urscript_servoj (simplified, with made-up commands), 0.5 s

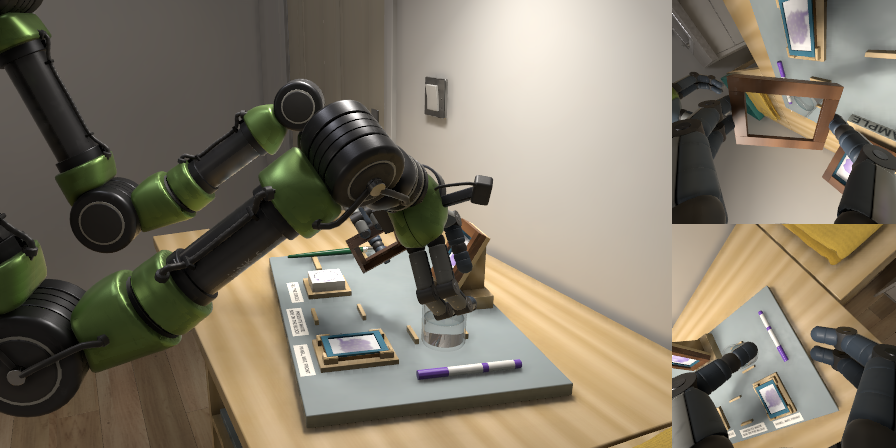R joints 5 13 113 40 -79 115, 641 -190 1021, 50 3 -87, -42 -86 -27, 54, tips 0 -36 133, 12 35 135, -12 35 135. L joints -10 14 111 2 -98 -82, 596 30 1008, 30 -73 -62, 34 69 -65, 99, tips 0 57 145, 12 -59 147, -12 -59 146. Torso joints 639. Base. Camera 384 -812 1310, 17 94 -30, 98 -18 -2
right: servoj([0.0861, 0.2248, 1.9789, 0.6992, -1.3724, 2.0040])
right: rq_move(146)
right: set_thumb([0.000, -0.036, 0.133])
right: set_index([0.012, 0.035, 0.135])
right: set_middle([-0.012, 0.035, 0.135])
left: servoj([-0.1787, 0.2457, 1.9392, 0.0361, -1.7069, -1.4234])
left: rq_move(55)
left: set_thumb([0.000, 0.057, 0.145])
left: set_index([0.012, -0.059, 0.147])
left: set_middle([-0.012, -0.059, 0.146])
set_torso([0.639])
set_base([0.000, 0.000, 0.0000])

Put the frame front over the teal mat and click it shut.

right: set_index([0.012, 0.035, 0.134])
right: set_middle([-0.012, 0.036, 0.135])
left: servoj([-0.2715, 0.2958, 1.9016, -0.0575, -1.6693, -1.7933])
left: rq_move(85)
left: set_thumb([0.000, 0.010, 0.138])
left: set_index([0.012, -0.019, 0.144])
left: set_middle([-0.012, -0.018, 0.143])
set_base([0.000, 0.000, 0.0002])
